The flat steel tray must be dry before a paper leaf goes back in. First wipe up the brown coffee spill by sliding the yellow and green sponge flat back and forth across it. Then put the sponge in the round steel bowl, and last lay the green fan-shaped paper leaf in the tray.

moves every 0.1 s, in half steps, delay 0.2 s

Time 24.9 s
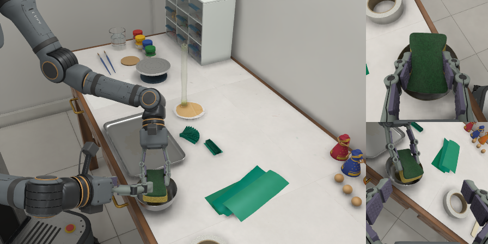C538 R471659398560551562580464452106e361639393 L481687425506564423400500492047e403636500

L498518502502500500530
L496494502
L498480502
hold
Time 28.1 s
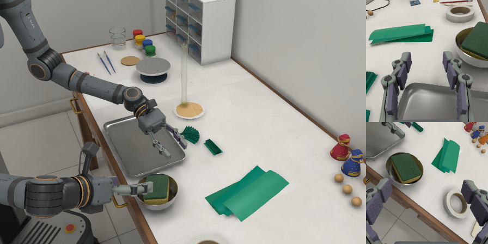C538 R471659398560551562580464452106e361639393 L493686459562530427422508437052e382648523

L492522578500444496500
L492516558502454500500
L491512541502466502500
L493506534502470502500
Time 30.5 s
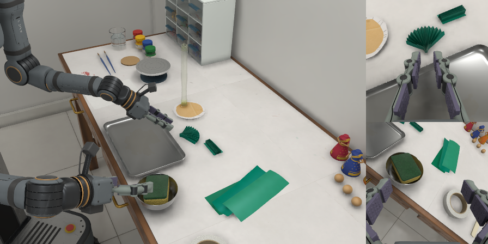C538 R471659398560551562580464452106e361639393 L486690496576565506508500400021e365650517

L560554509500488500500
L542546505
L524534504
L510520503
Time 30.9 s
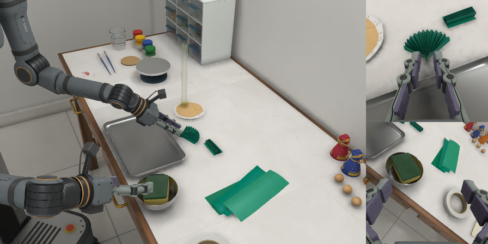C538 R471659398560551561580464452106e361639393 L494697497576565511514500401021e373649516

hold
hold
L500502502500500500485
hold
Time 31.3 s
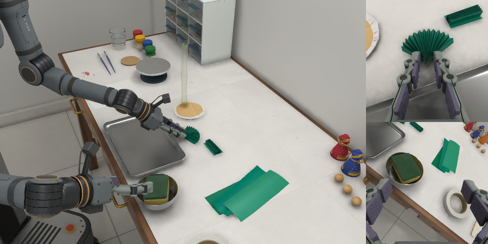C538 R471659398560551561580464452106e361639393 L496701497576565512515500401021e377649516

L498500500
L498500500
hold
hold
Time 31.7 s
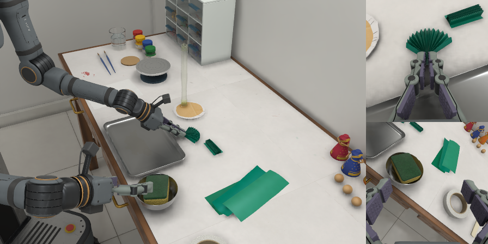C538 R471659398560551562580464452106e361639393 L497701497576564512515500401004e378649516

hold
hold
hold
hold
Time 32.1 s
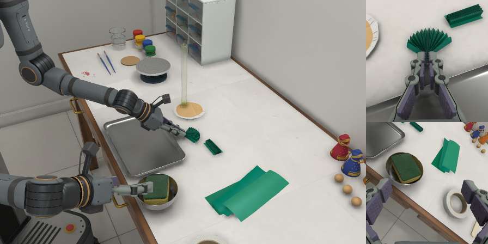C538 R471659398560551562580464452106e361639393 L497701497575565512515500401004e378649516

L498500500
hold
hold
L498468500500500498500
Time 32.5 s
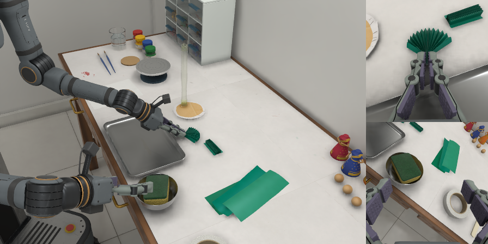C538 R471659398560551562580464452106e361639393 L496701497576564512515500401004e378649516

L494438502500502496500
L484430503501510484500
L471444508502518472500
L459468515505526462500
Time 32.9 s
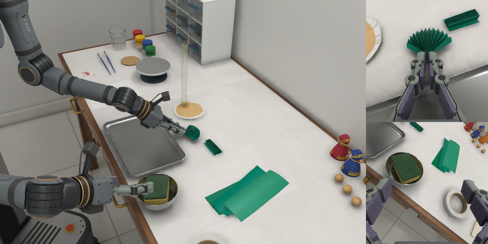C538 R471659398560551562580464452106e361639393 L496697497576564512515500401004e377649516

L450482520507530456500
L444488526509534457500
L438490527509538459500
L436490525509542465500
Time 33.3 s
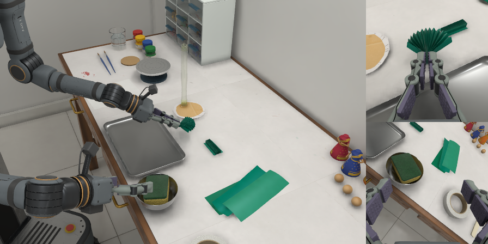C538 R471659398560551562580464452106e361639393 L492692499586551504505500400004e366650521

L434492519508546471500
L439494511506546478500
L447496506505544484500
L456498501503540490500
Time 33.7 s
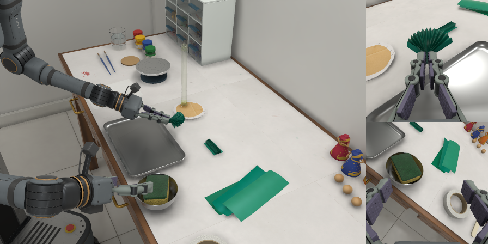C538 R471659398560551562580464452106e362639393 L482690503593533486483507402004e355648533

L460500497504540496500
Re502500500 L462502493504538500500e499480560
L463504491504540504500
L461508489505544508500
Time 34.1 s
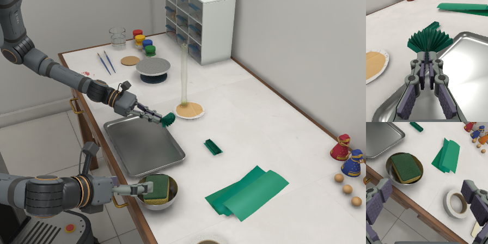C538 R471659398560551562580464452106e362639393 L475690503590528467463510408004e352645545

L459510487507548515500
L459508485511548519500
L461510483512548523500
L463508483514546525500
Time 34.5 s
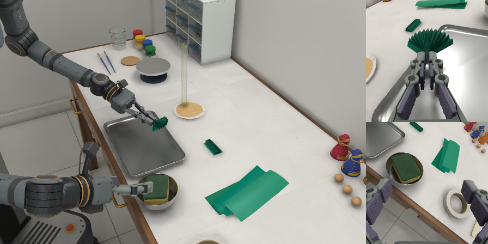C538 R471659398560551561580464452106e362639393 L470691501579532448443510419004e353642554

L467506483516546529500
L469502486520542530500
L471502486522540532500
L475508488524536530500
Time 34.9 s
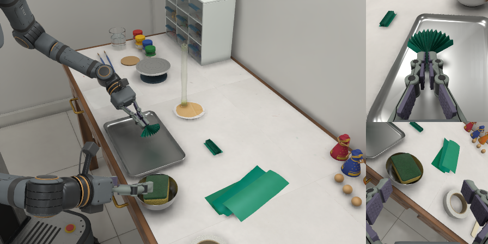C538 R471659398560551561580464452106e362639393 L464692499560546434424507436004e358638562

L479522490522532528500
L485538493517522519500
L490546495
L494538498
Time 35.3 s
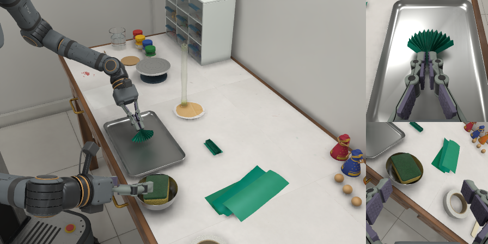C538 R471659398560551561580464452106e362639393 L461694497539561431413501451004e364637564

hold
hold
hold
hold
